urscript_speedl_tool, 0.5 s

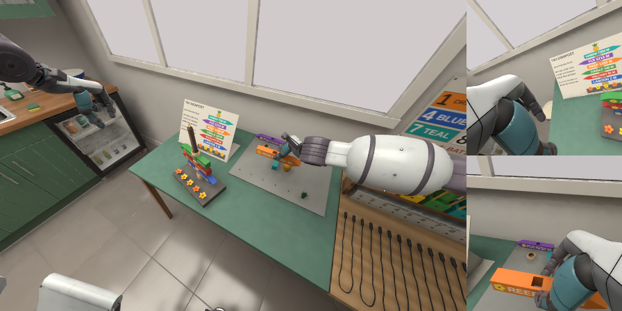R 210 518 516, -42 87 27, 54 0 84, 10, tips 21 39 152, 25 83 155, 9 56 79. L -456 304 485, 0 100 0, -4 0 -100, 26, tips 22 -26 153, 22 -90 155, 9 -54 92. Base. Head 12 46. Camera 750, 0 71 70, 100 0 0

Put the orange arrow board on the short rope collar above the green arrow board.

speedl(in_tool([0.180, -0.066, -0.125, -0.06, 0.01, 0.11]), a=5) # right
rq_move(255) # right
set_thumb([0.003, 0.000, 0.000]) # right
set_index([0.000, 0.000, 0.000]) # right
set_middle([0.000, 0.000, 0.000]) # right
speedl(in_tool([0.000, 0.000, 0.000, 0.00, 0.00, 0.00]), a=5) # left
rq_move(200) # left
set_thumb([0.000, 0.000, 0.000]) # left
set_index([0.000, 0.000, 0.000]) # left
set_middle([0.000, 0.000, 0.000]) # left
set_base([0.000, 0.000, 0.000])
set_head([0.00, 0.00])
